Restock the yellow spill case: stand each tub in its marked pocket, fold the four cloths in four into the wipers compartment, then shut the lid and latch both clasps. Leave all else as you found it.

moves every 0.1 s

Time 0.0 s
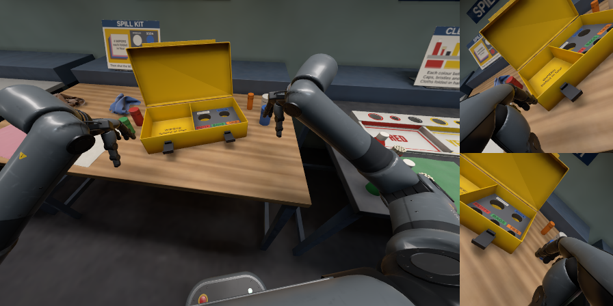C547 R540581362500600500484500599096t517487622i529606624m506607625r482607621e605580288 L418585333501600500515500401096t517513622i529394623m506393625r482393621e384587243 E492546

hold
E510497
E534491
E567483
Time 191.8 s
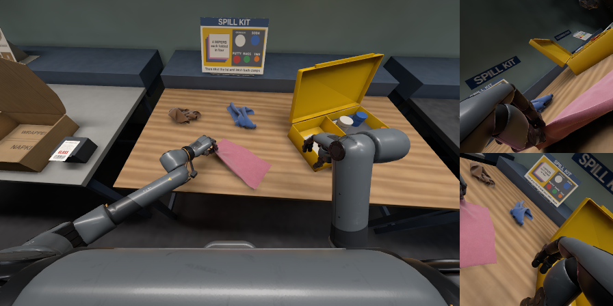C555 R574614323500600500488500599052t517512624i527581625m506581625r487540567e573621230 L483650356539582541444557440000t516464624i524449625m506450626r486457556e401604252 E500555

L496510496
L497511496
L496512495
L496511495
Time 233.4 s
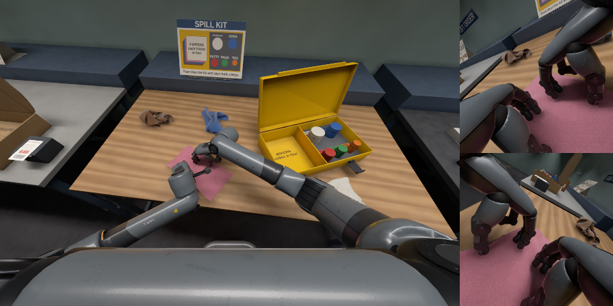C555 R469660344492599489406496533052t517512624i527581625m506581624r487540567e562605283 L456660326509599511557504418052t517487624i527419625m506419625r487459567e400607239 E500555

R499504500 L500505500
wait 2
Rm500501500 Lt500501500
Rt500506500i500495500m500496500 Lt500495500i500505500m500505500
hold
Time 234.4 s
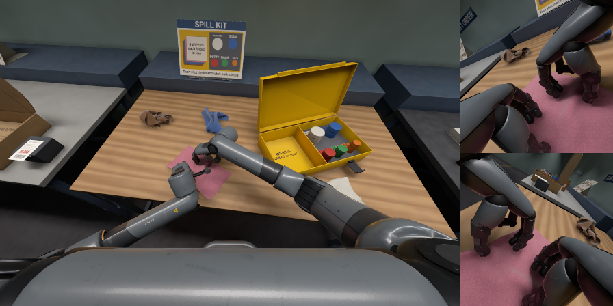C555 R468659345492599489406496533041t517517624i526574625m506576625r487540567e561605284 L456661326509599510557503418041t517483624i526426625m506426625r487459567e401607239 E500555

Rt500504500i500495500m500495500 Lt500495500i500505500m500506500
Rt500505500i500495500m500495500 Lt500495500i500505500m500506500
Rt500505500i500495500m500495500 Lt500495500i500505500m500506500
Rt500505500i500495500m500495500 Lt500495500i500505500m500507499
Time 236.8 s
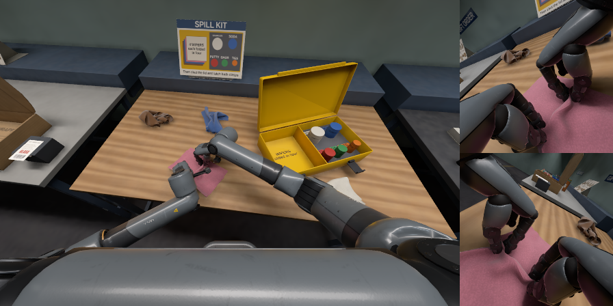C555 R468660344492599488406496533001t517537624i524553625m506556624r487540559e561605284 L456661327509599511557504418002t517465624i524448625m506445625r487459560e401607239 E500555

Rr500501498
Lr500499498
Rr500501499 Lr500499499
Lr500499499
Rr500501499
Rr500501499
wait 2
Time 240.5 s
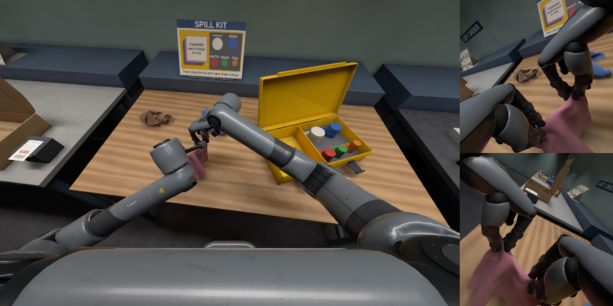C555 R470623347492599489407496535000t516538623i524553626m506554623r486543556e565597291 L457624330509599511556504417000t517464624i524447626m506447625r486457556e399604248 E500555

R508468506 L506468506500503500500
R514469507501503501500 L511470506500503501500
R520472508501504501500 L516473507501503501500
R526477507501504501500 L521477509501504501500e512497529
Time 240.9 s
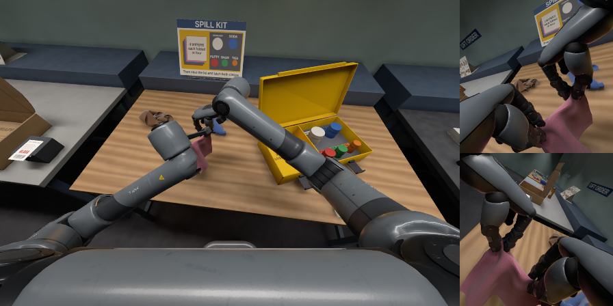C555 R476611350490599491408494540000t516538623i524553626m506554623r486543556e569594293 L463612333509599512552506415000t517464624i524447626m506447625r486457556e403604258 E500555

R529481508501505502500 L525482509501505502500
R532485507502506502500 L527486509502506502500
R533487507502506501500 L529488509502506502500
R534489506502505501500 L529489509502506502500
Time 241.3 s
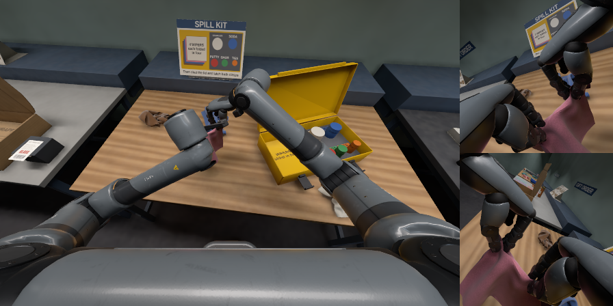C555 R488605352487599494412491546000t516538623i524553626m506554623r486543556e577595290 L473606337507599513545509411000t517464624i524447626m506447625r486457556e410603270 E500555

R534489507502505502500 L529489509502506502500
R534489507501506502500 L529489509502505502500
R534488507501506501500 L530489509502505501500
R535489507502506501500 L530489509502506501500
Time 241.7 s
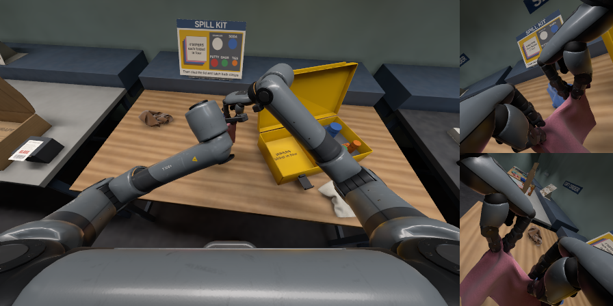C555 R503600356484599498417487554000t516538623i524553626m506554623r486543556e585595286 L487601341505599516536513408000t517464624i524447626m506447625r486457556e419601280 E500555

R535490506502506502500 L530490509502506502500e518490521
R534491507502505502500 L530491510502506502500
R535492507502505501500 L530492510502506501500
R535493508502506501500 L530494510502506501500
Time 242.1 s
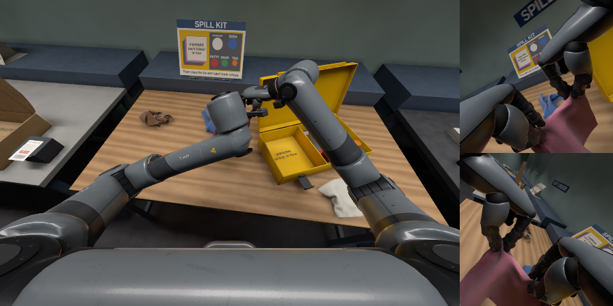C555 R518596358481598503422483560000t516538623i524553626m506554623r486543556e593595281 L500597346504598518528516405000t517464624i524447626m506447625r486457556e428597289 E500555

R535494508502506501500 L531495511502506501500
R535495508502506501500 L531496511502506501500
R534497508502505501500 L531497511502505501500
R535498508502505500500 L531498512503505501500e518489512
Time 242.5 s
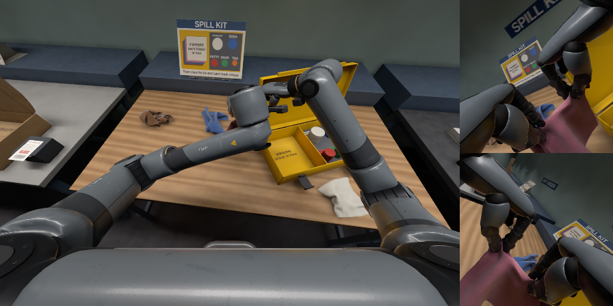C555 R530594362479598507427480565000t516538623i524553626m506554623r486543556e599594276 L512595350503598520521519404000t517464624i524447626m506447625r486457556e437593294 E500555

R535499508502506500500 L531500512502506500500
R534500508501506501500 L531500512502506500500
R534500508501505501500 L531500511502505500500
R534500508502505500500 L531501512502505501500e518488508
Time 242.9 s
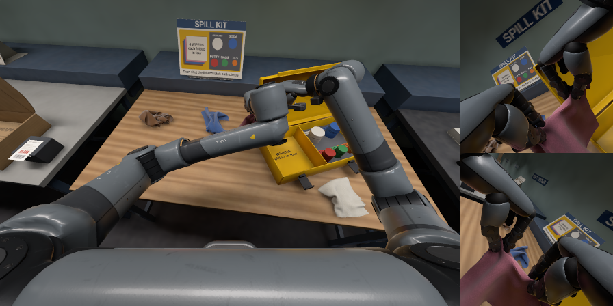C555 R546594366479597511433477571000t516538623i524553626m506554623r486543556e603594271 L527595356504597523512522403000t517464624i524447626m506447625r486457556e446588298 E500555

R534500508502505500500 L531501512502506501500e514480512
R534500508502505501500 L531500512503506500500e511473515
R534500508502506501500 L531500512503505500500e513473513
R533500508502506500500 L530500512502505500500e518480508
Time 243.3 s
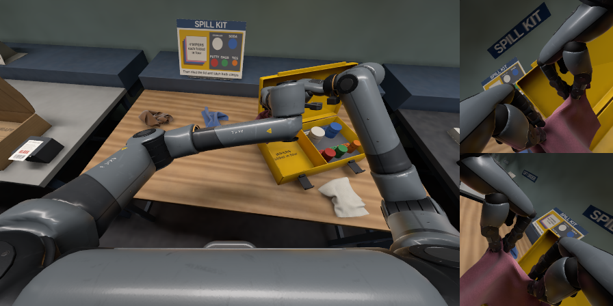C555 R561594369479596516439474575000t516538623i524553626m506554623r486543556e606593267 L541595361504597526504525403000t517464624i524447626m506447625r486457556e452578304 E500555

R533500508502505500500 L531500512502506500500
R533501508502505501500 L531502512502506500500
R533503508502505501500 L530504512502505500500
R526509507501504500500 L524510511502504500500
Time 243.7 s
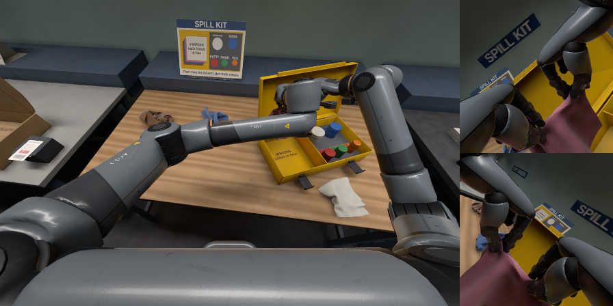C555 R575595373479596520445472579000t516538623i524553626m506554623r486543556e608592265 L554596366505596527496527404000t517464624i524447626m506447625r486457556e463573304 E500555

R517516506501503500500 L516517509502503500500
R508520504 L507520507501502500500
R502519503 L501520504
R499518502 L498519504
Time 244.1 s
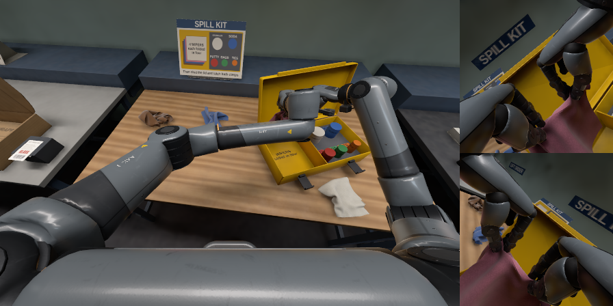C555 R578603375479596521447471580000t516538623i524553626m506554623r486543556e608594263 L557604368506596528494528404000t517464624i524447626m506447624r486457556e467574303 E500555

R499517503 L497519504
R499515505 L497517506e496503499
R498513508 L497515508
R497510510 L496512510
